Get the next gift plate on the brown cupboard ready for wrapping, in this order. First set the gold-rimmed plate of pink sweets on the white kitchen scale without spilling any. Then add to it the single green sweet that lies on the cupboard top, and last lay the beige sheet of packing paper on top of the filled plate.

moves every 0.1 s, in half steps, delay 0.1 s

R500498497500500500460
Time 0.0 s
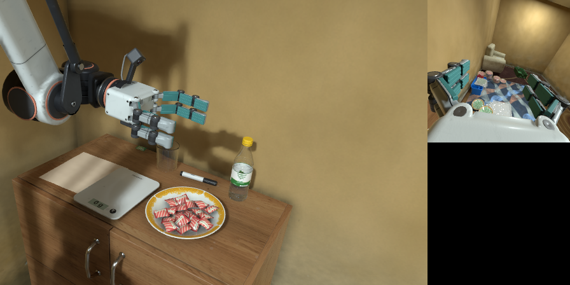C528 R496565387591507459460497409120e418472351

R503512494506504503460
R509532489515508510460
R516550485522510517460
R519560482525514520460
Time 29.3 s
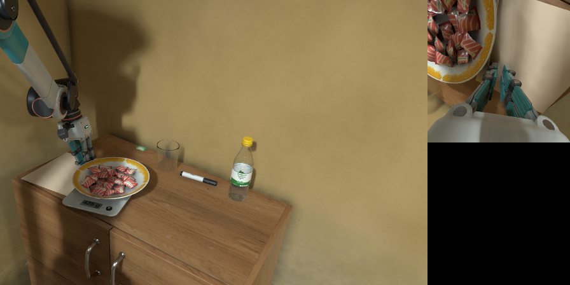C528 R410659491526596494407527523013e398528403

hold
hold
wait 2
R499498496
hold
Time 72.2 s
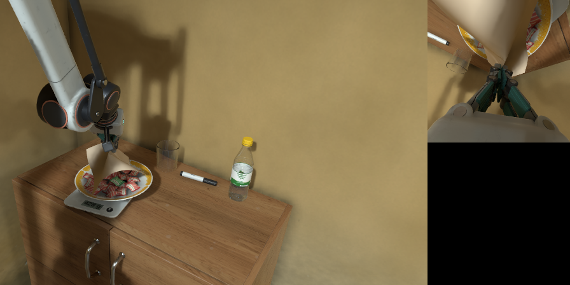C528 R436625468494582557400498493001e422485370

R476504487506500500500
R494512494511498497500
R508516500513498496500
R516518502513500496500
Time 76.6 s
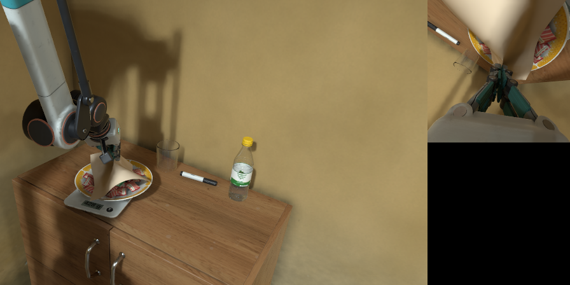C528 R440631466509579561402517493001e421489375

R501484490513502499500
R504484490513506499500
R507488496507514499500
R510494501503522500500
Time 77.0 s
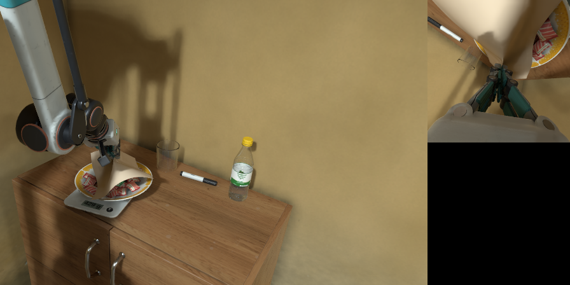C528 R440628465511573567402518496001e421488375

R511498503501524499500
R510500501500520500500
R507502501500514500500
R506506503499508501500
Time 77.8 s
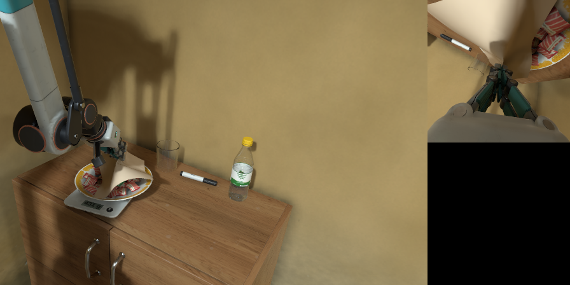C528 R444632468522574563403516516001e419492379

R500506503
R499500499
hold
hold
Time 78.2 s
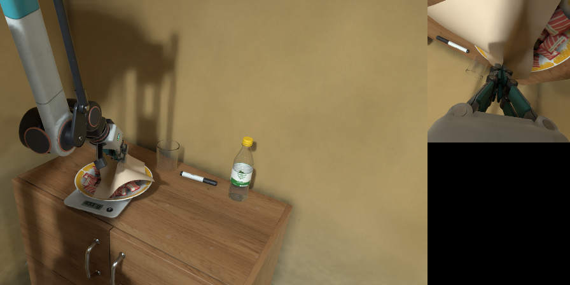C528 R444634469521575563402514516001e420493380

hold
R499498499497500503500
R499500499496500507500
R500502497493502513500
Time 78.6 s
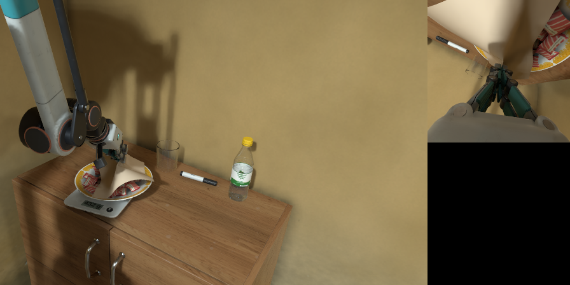C528 R444634469520576562402514515001e420493380

R500504497489502517500
R499504499490500515500
R499504499490500513500
R496506499494500508500
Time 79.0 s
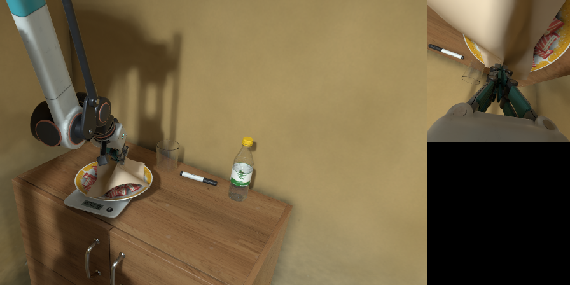C528 R444635469512582557401504515001e422492378

R496510499499500504500
R494512500499500501500
R494514500
R493514501
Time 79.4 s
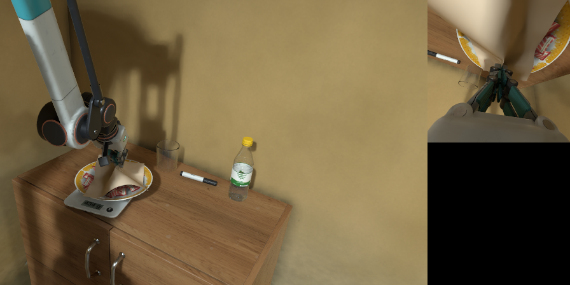C528 R443638469509584554401500515001e423494380

R493512501
R494506500
hold
hold
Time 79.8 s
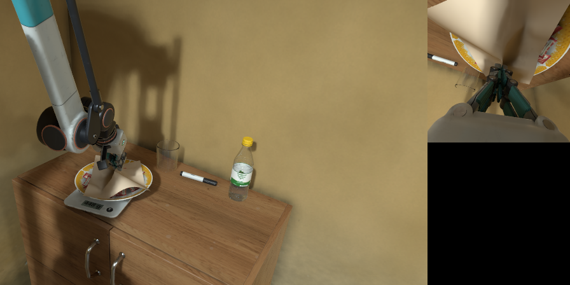C528 R442641470509584554401501515001e423496382

R500496497500502500540
R500496497500502500540
R499496499500500500540
R499498499500500500540
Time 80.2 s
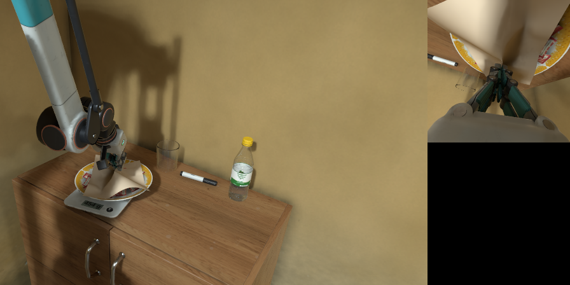C528 R442641470509584554401501516002e423496382

R499498499500500500530
hold
hold
hold
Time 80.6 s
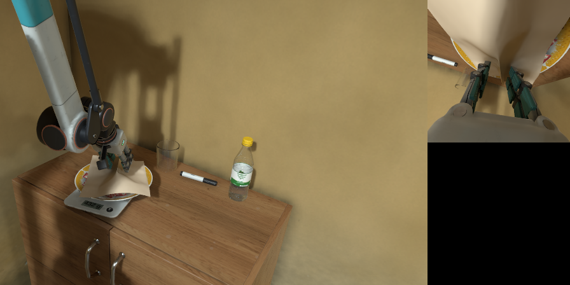C528 R442641470509584553401500516045e423496382

R500492497
R500478497
R499460496
R497448491
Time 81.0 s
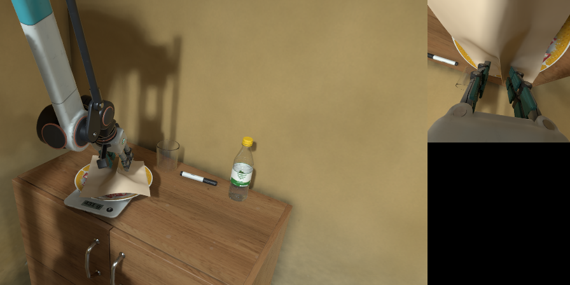C528 R442638470509584553401500516045e422493379

R497442486
R495438475
R493432462
R492430452
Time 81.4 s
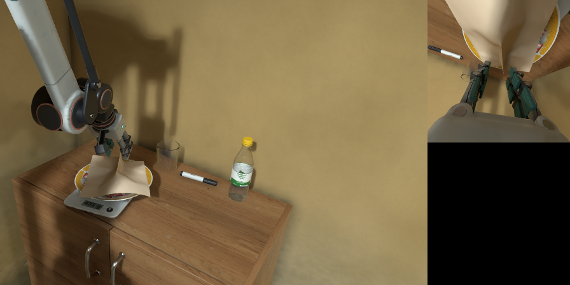C528 R442625466509584553401500516045e419482368

R492434449
R492446458
R495460469
R497478483
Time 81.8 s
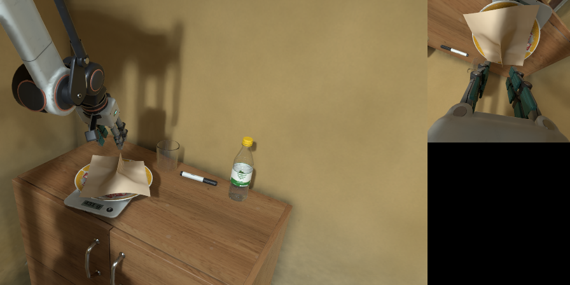C528 R440613457509584553401501516045e416474356

R497492494
hold
hold
hold
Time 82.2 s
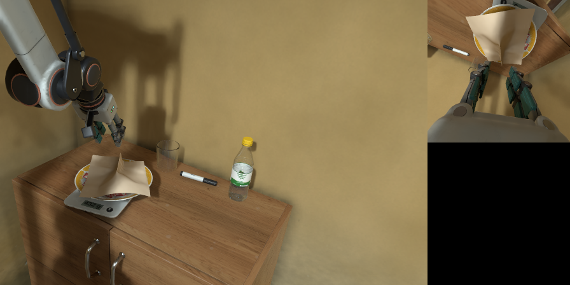C528 R440611455509584553401501516045e416473353

hold
R500498497
hold
hold
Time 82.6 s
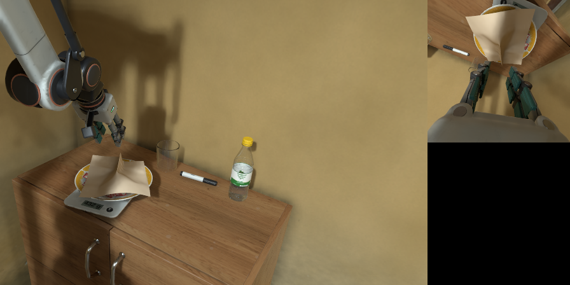C528 R440611455509584553401501516045e416473353

hold
hold
hold
hold
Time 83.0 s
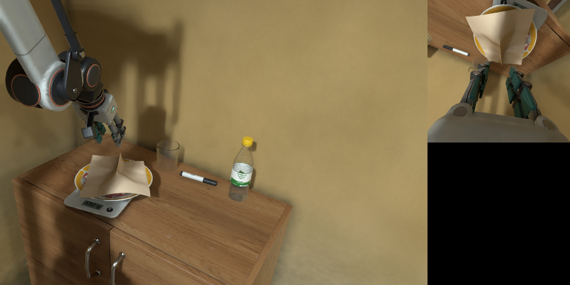C528 R440611455509584553401501516045e416473353

done
